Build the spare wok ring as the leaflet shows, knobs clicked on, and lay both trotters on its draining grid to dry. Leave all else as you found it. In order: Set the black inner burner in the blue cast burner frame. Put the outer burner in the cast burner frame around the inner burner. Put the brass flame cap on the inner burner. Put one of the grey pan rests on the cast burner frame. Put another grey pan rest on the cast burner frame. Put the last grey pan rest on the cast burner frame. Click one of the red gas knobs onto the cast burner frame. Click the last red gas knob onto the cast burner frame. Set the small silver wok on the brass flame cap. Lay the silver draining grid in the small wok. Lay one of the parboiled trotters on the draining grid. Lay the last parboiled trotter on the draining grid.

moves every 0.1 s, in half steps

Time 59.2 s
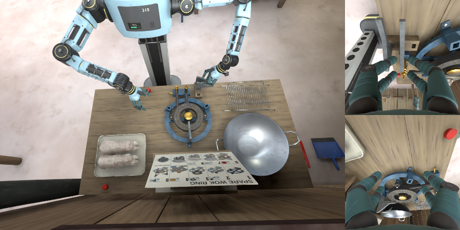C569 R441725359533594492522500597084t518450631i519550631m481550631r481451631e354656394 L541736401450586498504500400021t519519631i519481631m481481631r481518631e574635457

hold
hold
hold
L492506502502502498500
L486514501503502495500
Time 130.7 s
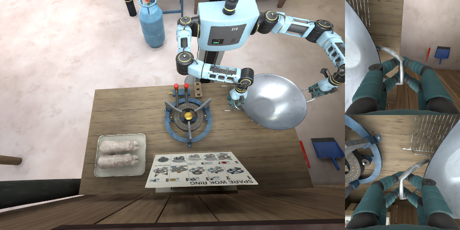C569 R576720350502599483599500512000t519497629i519506631m481500629r481495630e503671388 L693720364499600500599501511000t518501629i519494631m481495630r481502628e689678440

R467448501 L471448500
R447438502 L450436497t500466469m500547442r500458449
R426432498 L427430494500502500500i500548441
R401430496500502500500 L401430489
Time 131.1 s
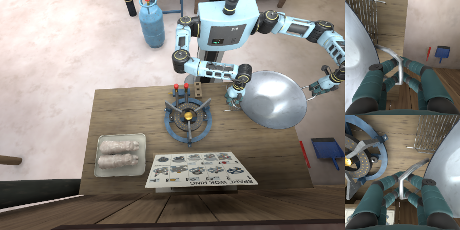C569 R569711350501598483599501511000t519497629i519506631m481500629r481495630e497668388 L686712363499600500599501511000t518500628i519493631m481494631r481501628e689677437

R382436494 L384432485
R370442494500504500500e406482529 L371440484500502500500
R363448494e405486535 L365446483500502500500m500548441e472482439
R361454494e406490539 L361452484500504500500i500549440e465468442
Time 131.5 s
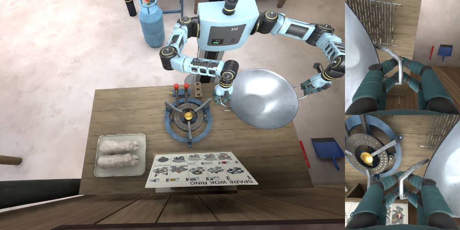C569 R549703348502599483600500510000t519497629i519506631m481500629r481495630e482665393 L667703360500600500600500510000t518500628i519493632m481494632r481501628e685676429

R359458494500504500500e412496544 L361456484e462454441
R359464494e416500547 L359462484e456446442
R357466495e421502550 L359466484500502500500e450446440
R357470495498504500500e428504553 L359468482500502500500e443448439
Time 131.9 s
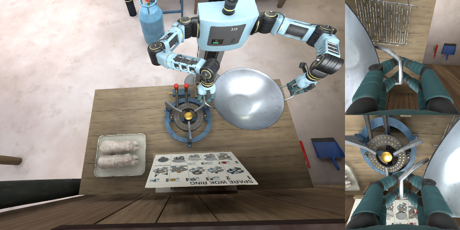C569 R527697346502599483600500509000t519497629i519506631m481500629r481495630e467665400 L645697357500600500600500508000t518500628i519492632m481494632r481501628e679668420

R357474495e434504554 L359472482e435452437
R357478495498504502500e440506552 L357476483500502502500e426458436
R357480493500504502500e448506551 L357478483500502502500e417454439
R357482493 L357482483e409456440
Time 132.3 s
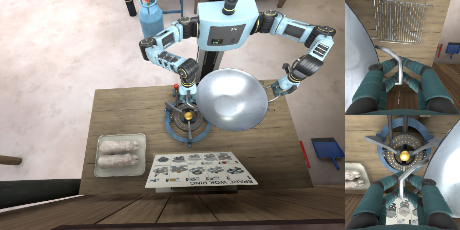C569 R504694345501598483600500507000t519497629i519506631m481500629r481495630e456666409 L622693353500600500600500507000t518500628i519492632m481493632r481501628e668661410

R357484495498504502500 L359484482500502500500e401462444
R357488495498504500500 L359488482498502500500e396474445
R357492495 L359492482e391482451
R359498492498504500500 L359500482498502502500e383490454
